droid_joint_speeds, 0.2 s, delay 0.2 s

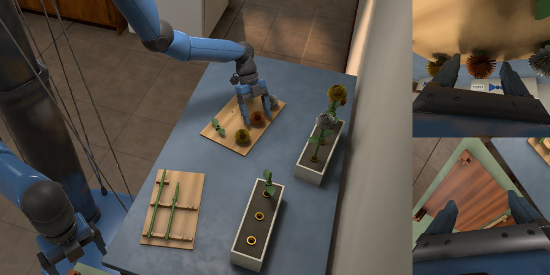R joints 0 0 112 0 -108 11, 441 -216 210, 7 0 -100, 20 98 1, 94. L joints 64 15 54 37 -72 -100, 380 536 39, 53 -23 -82, 40 92 0, 74. Torso joints 845. Base. Camera 905 -324 1048, -44 50 -75, 75 66 0

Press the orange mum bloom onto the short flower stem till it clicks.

[-0.01, 0.00, 0.00, 0.00, 0.00, 0.01, 0.00, 0.00, 0.01, -0.03, 0.00, 0.01, -0.01, 0.21, 0.000, 0.000, 0.000, 0.00]
